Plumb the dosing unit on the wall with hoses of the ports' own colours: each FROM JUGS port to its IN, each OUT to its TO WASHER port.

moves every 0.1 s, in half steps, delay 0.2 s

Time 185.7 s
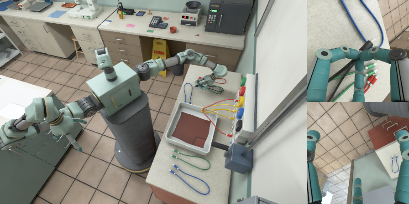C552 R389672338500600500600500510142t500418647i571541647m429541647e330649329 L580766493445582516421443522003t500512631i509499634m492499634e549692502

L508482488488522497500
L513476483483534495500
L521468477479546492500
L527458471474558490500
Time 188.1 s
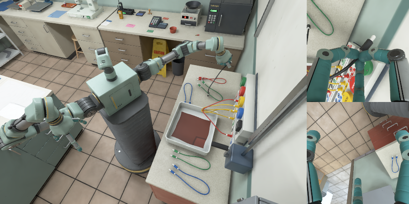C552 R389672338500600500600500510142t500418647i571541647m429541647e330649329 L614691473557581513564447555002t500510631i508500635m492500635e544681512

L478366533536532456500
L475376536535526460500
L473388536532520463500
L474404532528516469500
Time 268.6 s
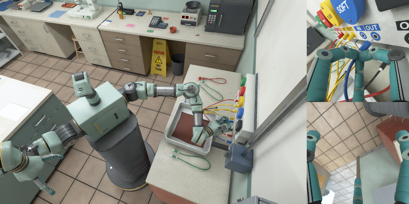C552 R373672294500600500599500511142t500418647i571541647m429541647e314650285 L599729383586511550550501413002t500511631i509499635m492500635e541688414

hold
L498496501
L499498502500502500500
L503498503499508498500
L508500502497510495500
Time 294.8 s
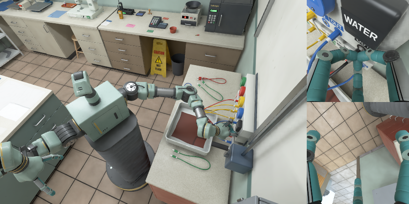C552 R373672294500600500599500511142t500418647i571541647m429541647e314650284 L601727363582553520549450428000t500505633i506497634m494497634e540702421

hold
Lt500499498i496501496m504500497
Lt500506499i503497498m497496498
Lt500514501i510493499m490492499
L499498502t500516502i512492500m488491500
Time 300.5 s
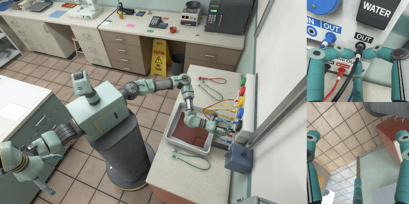C552 R373672294500600500599500511142t500418647i571541647m429541647e314650284 L598730366595507469484427434017t500517633i514492633m486492633e534704450

Lt500495500i495503500m505503500
Lt500495500i495503500m500500499
Lt500495500i499500499
Lt500499499i498501498m503501498
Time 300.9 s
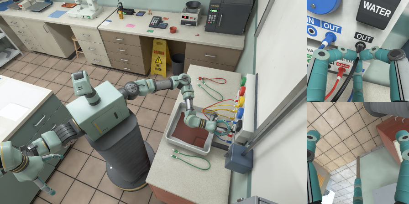C552 R373672294500600500599500511142t500418647i571541647m429541647e314650284 L598730366595507469484427434006t500511633i509495634m490495634e534704450

L500498500t500495495i492505493m511506493
Lt500490492i485509488m517510488
Lt500487490i481511484m519511484
Lt500490493i486508489m515509489
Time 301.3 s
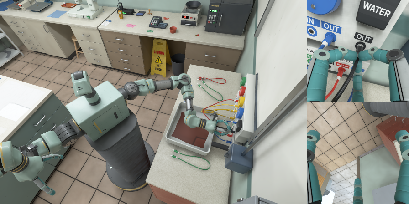C552 R373672294500600500599500511142t500418647i571541647m429541647e314650284 L598730365595507469484427434004t500510632i508495633m491495633e534704450

Lt500491493
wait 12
L500496500
hold
hold
L507496498t500488491i484509486m517509486
L514496496t500487490i483510484m519510484
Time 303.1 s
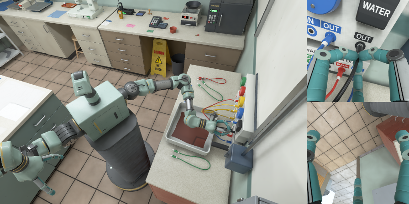C552 R373672294500600500599500511142t500418647i571541647m429541647e314650284 L598730365595507469484427434004t500510633i508496633m491495633e534704450

L521496494i482510484m519511484
L528496491
L532496491
L536496490
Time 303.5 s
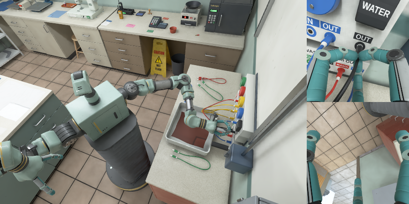C552 R373672294500600500599500511142t500418647i571541647m429541647e315650284 L598730365595507469484427434004t500510633i508496633m491495633e534704450

hold
hold
hold
hold
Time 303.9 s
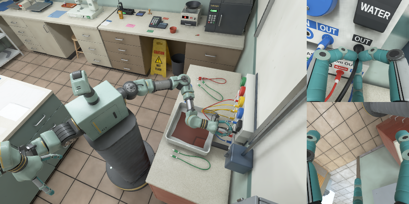C552 R372672294501600500599499511142t500418647i571541647m429541647e315650284 L600729364595507469484427434004t500509631i508495632m490494633e535704448

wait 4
L517500499
L508500502
L500500506
L493502508
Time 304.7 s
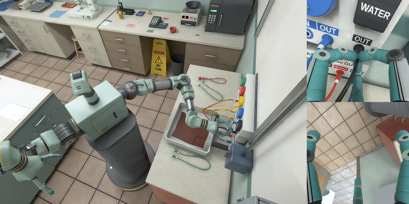C552 R372672294501600500599499511142t500418647i571541647m429541647e315650284 L600729364595507469484427434004t500509631i508495632m491494633e535704448

L491502508
hold
hold
hold
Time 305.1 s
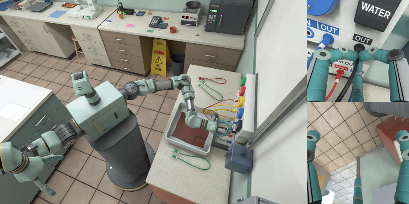C552 R374672293500600500599500511142t500418647i571541647m429541647e315650284 L600729364595507469484427434004t500510633i508496633m491495633e534704449

hold
hold
Lt500488491i484508486m517509485
L497498503t500497495i494503493m507503492
Lt500507499i506496498m496497498
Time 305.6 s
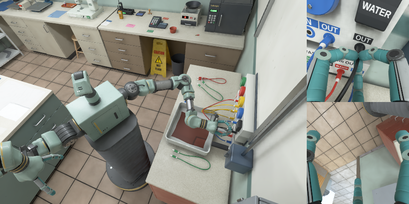C552 R373672294500600500599500511142t500418647i571541647m429541647e314650284 L599730365595507469484427434004t500510633i508496633m491496634e534704450

Lt500511500i510493500m491494499
Lt500511501i511492501m490493500
Lt500505501i507495501m493496501
Lm498498500
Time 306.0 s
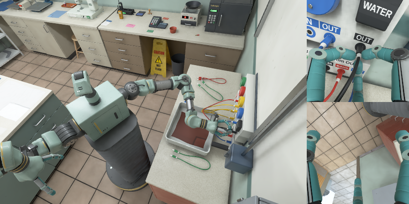C552 R374672294500600500599500511142t500418647i571541647m429541647e314650284 L599730365595507469484427434018t500518632i514492632m486492632e534704450

hold
L500498500i499500500
L500498500
L500496500
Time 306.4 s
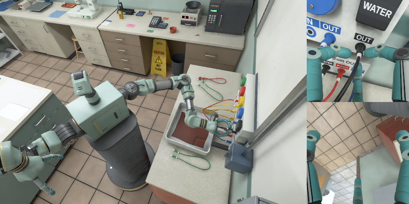C552 R373672294500600500599500511142t500418647i571541647m429541647e314650284 L599730365595507469484427434027t500521633i519489632m482489632e534704450

L500496500
hold
L498496501
L493494504
L484490506
L472484511
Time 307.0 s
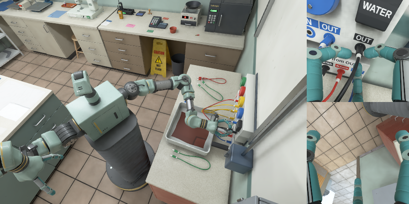C552 R373672294500600500599500511142t500418647i571541647m429541647e314650284 L600730365595507469484427434026t500521633i518489632m482489632e534704450

L461478513
L449468518
L441458522
L439456522
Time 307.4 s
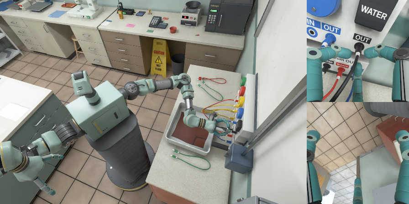C552 R374672294500600500599500511142t500418647i571541647m429541647e314650284 L596728366595507469484427434026t500521633i518489632m482489632e534703451

L449462518
L463472514
hold
hold
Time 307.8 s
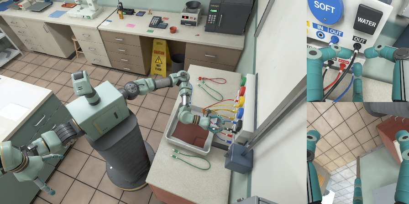C552 R373672294500600500599500511142t500418647i571541647m429541647e314650284 L587722369595507469484427434026t500521633i518489632m482489632e533701456

hold
hold
L490502499494496505500
L481510494488492513500
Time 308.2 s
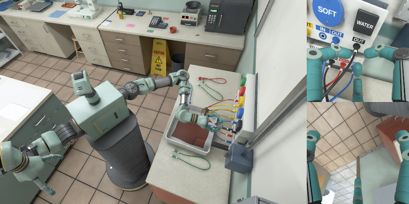C552 R373672294500600500599500511142t500418647i571541647m429541647e314650284 L585720370595507469484427434026t500521633i518489632m482489632e532700457

L466522488475486528500e513514464
L453534482464478544500
L440544476452466557500
L433550472444456565500
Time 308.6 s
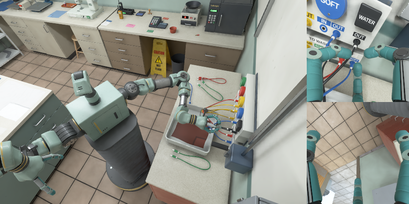C552 R373672294500600500599500511142t500418647i571541647m429541647e314650284 L582723369595513473494421439026t500521633i518489632m482489632e533702454

L427552470439446567500
L427550470439440566500e508558394
L429542473445438559500e507544398
L435534475453438553500e514500404
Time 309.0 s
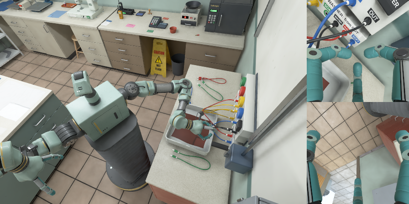C552 R373672294500600500599500511142t500418647i571541647m429541647e314650284 L572732365591540487535411470026t500521633i518489632m482489632e535708443

L437528473457438546500e522450411
L435528473460432545500e526406410
L431528473460422545500e524382411
L426530474462412543500e515376406
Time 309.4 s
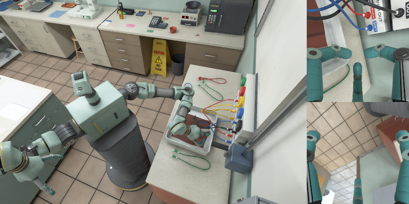C552 R373672294500600500599500511142t500418647i571541647m429541647e314650284 L561739360577563502563423510026t500521633i518489632m482489632e537711427

L422532475465404542500e505398412
L422532473470400539500e496426413
L421534471477396537500e491458418
L421536471484394533500
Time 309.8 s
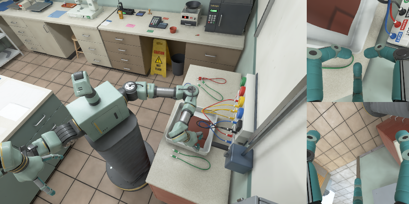C552 R373672294500600500599500511142t500418647i571541647m429541647e315650284 L549745356555581518563445555026t500521633i518489632m482489632e541692413

L422536469489392530500
L425540470497392526500
L429544471504392522500
L433552474513392520500e480520434
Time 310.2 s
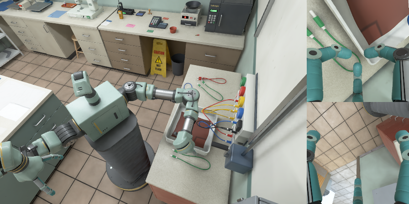C552 R373672294500600500599500511142t500418647i571541647m429541647e315650284 L536751351524591534529460587026t500521633i518489632m482489632e539686400

L438558476520396518500e479536437
L447564480523406515500e479554444
L457564483524420511500
L469560491521440508500
